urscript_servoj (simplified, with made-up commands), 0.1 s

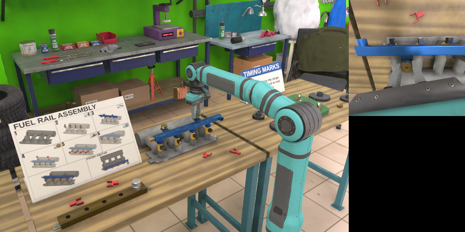R joints 4 -4 96 0 88 -12, 614 -43 149, 0 0 -100, -14 99 0, 28. Base. Camera -399 882 816, 71 -55 -44, -62 -78 -2
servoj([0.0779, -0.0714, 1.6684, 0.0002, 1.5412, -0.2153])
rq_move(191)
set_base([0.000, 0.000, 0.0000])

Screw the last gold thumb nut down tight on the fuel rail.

servoj([0.0782, -0.0715, 1.6669, 0.0000, 1.5438, 0.3521])
rq_move(255)
set_base([0.000, 0.000, -0.0002])
